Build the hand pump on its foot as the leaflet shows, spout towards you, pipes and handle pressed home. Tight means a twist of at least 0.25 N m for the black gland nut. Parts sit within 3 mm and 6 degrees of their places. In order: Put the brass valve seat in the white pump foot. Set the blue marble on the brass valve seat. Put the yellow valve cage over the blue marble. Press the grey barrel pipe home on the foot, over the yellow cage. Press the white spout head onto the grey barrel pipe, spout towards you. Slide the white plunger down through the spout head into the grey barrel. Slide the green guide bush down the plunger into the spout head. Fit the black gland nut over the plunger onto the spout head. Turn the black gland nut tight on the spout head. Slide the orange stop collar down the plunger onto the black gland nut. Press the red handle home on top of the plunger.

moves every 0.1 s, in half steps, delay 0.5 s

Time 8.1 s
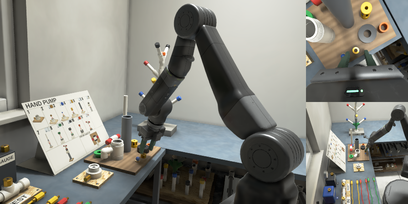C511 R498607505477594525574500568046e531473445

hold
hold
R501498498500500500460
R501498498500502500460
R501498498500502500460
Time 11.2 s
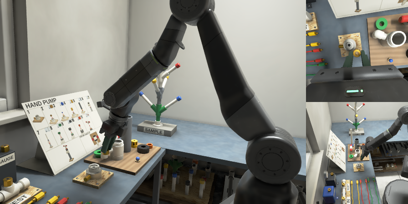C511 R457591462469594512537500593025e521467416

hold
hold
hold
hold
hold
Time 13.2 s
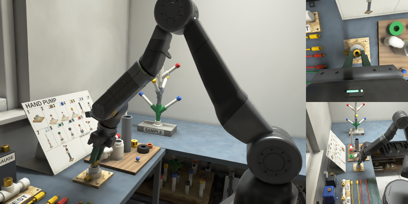C511 R451599459468594512535500594025e515471417

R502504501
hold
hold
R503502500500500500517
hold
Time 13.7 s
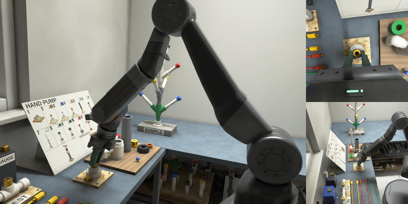C511 R451602459468594512535500594025e514473418

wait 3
R502498501
R504486501
R506466502500502500500
R520454514500506500500
R541452532500512500500
R564464549500516500496
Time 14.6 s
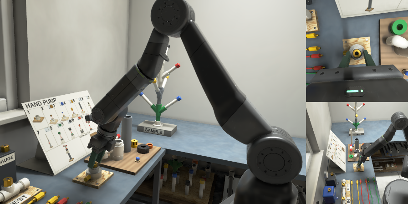C511 R451602459468594512535500594042e513473418

R577486558500520500500
R580502563500522500500
R580510563500522500500
R580516563500522500500
R579520562500522497500
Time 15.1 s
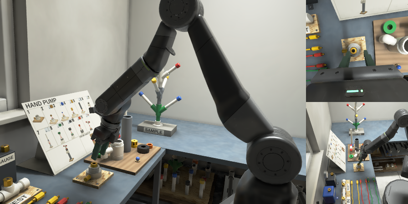C511 R457593464469594514541500591042e523466419

R574522558501520498500
R567526551500516500500
R550526540500510500500
R527522523
R511514509
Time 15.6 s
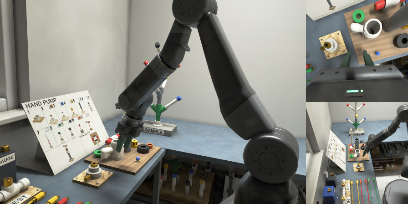C511 R479595482472594519559501581038e529466428

R505508504
hold
hold
hold
hold
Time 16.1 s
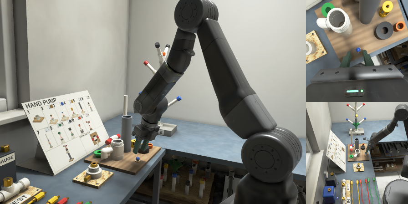C511 R492602493475594521567501575038e531469436

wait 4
R501500498
hold
hold
hold
R496516502
R492532506
R491532508501502498500
R493522505
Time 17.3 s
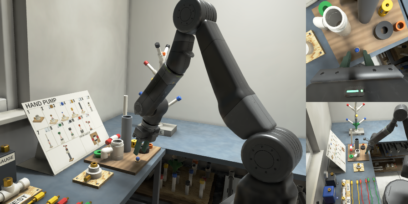C511 R492603493475594522567501575038e530469437

R497516500502500501500
R499512502
R500506503
hold
R501500498
R501500498500500500497
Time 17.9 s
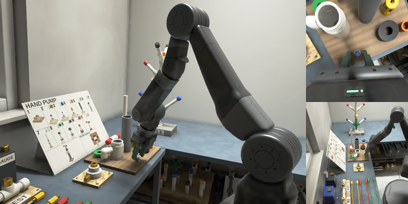C511 R490610494475594522567500574038e525474441

hold
R501498498
hold
R501498498500500500497
hold
R501498498500500500497
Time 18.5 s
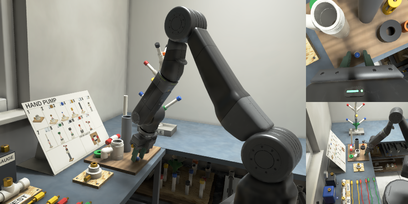C511 R490611495475594522567500574037e525475441

hold
R501498498500500500497
hold
R501500498500500500497
hold
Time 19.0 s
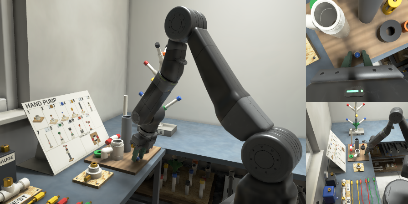C511 R490611495475594522567500574029e525475441

R501498498500500500497
hold
R501498498500500500497
hold
R500500500500500500497
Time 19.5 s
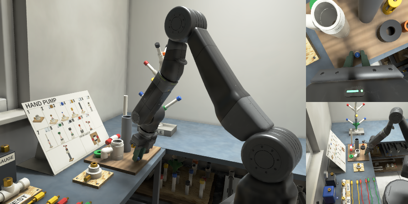C511 R490611495475594522567500574023e525475441

hold
R501500498500500500497
R501500498500500500497
R501500498500500500497
R501500498500500500497
R501500498502500501497
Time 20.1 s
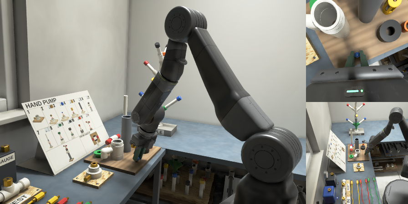C511 R490611495476594522567500574017e525475441

R501500498500500500497
R501500498500500500497
R501496498500500500497
R500478497500498500497
R498456490500498500497
R488442468500492500497
R476440445500486500497
R459448428500482500497
R445462422500478500500
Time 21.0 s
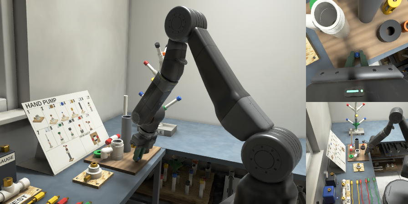C511 R489610495475594522567500575017e526474440

R436474421500476500500
R427478425499478502500
R421484433497478500500
R417488440499478502500
R420494453499482502500
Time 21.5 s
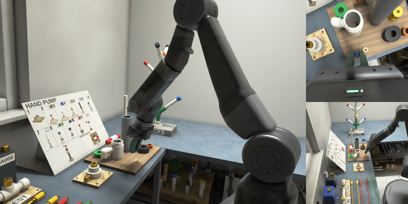C511 R482596482473594520558499582017e529465426

R426500463500488500500
R449508480500494500500
R474512491
R491508498
R496504499
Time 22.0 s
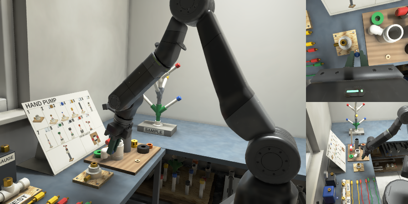C511 R459592463470594513538500592017e523466417

hold
hold
hold
hold
hold
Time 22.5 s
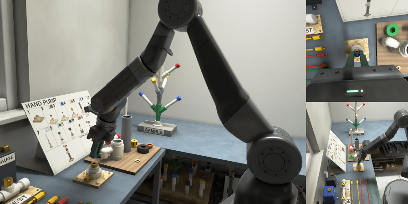C511 R450595460470595512536500593017e517469416

hold
hold
R504498501
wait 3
R501508498
R501516498500498503500
R501516498
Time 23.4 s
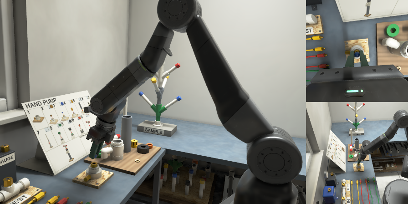C511 R451595460469595512536500593017e517469417

R504510498
R504510498
R503510500
R503508500
R503506500
hold
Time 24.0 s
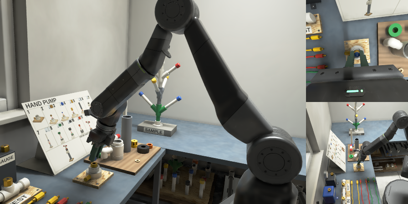C511 R451598460468594512535500594017e516471417

hold
R503502500500500500517
hold
hold
hold
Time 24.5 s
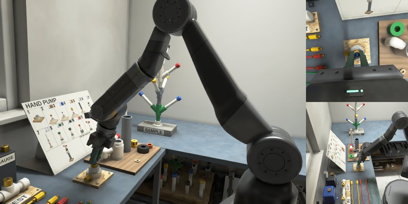C511 R450600460468594512535500594017e514472418

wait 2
R503492500
R504474501
R512456505
R540448518500498500500
R568452534500496503500
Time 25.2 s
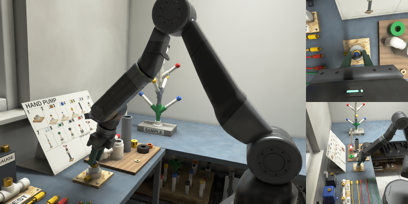C511 R451600460468594512535500594034e514472418

R579464552502496504500
R583478563502494504512
R578488572502494504500
R574492579502494504500
R566496585502494507500
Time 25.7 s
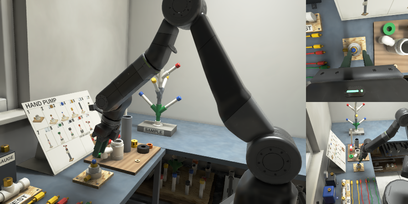C511 R461589465467594511533500594034e524465418

R560500590502492507500
R553504592502492504500
R545504596502494504500
R535506598503494505500
R527510601503494505500
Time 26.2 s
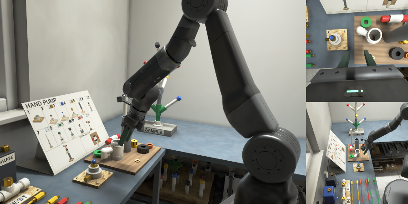C511 R479587484462592511528501596046e536462428

R517516604502494504500
R507522603502494504500
R493532591502496504500
R486538575500498503500
R486532544
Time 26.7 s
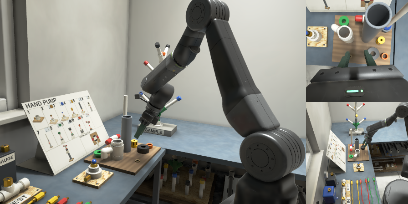C511 R490589511456590510522500598046e541469446

R491524516502500501500
R495514503
R497506503
hold
R500500497
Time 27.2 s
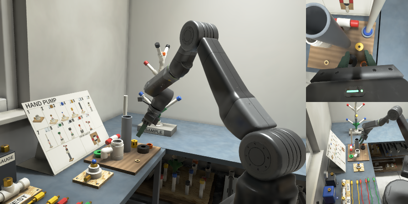C511 R489598534454588508518501598046e538483463

hold
hold
hold
hold
hold
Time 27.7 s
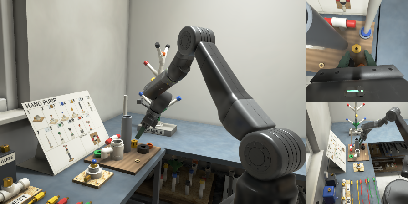C511 R488600535453588508518500598046e537485464

R500498497
R498498496
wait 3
R493514499
R483528501
R480532502
R483526501
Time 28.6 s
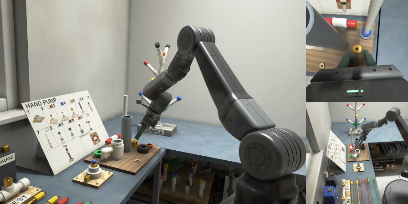C511 R487600534454588508518500598046e537485464

R490518499
R493512499
R496510499
R496510499
R497504500
R498500499
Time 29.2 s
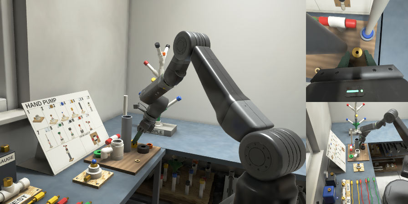C511 R483607535454588508518500598046e533491467

hold
R501498498501500498460
R501498498501500498460
R501498498500502500460
R501498498500502500461
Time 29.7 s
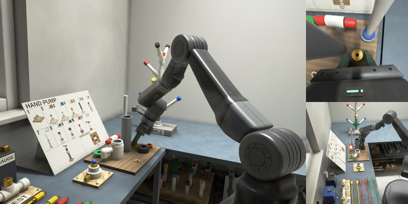C511 R482610535454588508518500598046e532492467

hold
hold
hold
hold
hold
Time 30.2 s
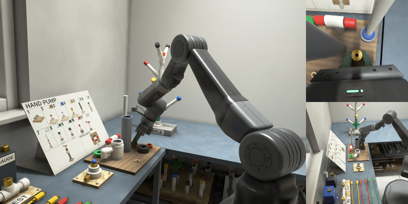C511 R482610535454588509519500598032e532492467

hold
R502478494
R509458487
R522448461
R535450438500502500500
R537456419500504500500
R534466411500504500500
R526472404500506500500
R516474401497506500500
R505476399498506499500
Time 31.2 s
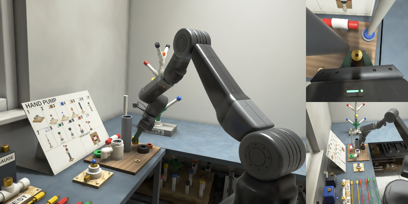C511 R485601530454588509519500598032e537482460

R492480399500504500500
R479482401500504500500
R468482405498506499500
R456482410500506500500
R445484416500506500500
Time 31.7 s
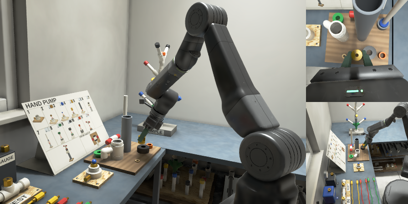C511 R492592502455588512525500597032e542466442

R433488425499506502500
R426490432499506502500
R419492441500504500500
R414494450500504500500
R415498461
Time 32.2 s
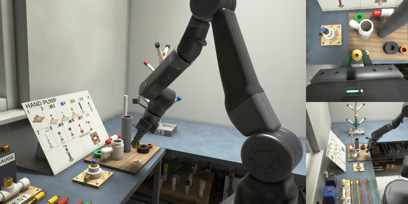C511 R484588479455588515530499595032e539459424

R423502474500502503500
R448506484
R471508491
R487504497
R494502500
